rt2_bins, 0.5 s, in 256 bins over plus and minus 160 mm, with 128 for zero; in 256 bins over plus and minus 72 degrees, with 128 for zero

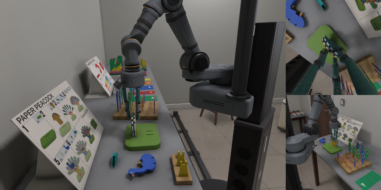R 301 380 116, 1 0 -100, 71 70 1, 38. Base. Camera -268 940 476, 64 -70 -32, -75 -66 -4

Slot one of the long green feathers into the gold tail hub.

0 141 119 158 126 127 127 195 128 128 128
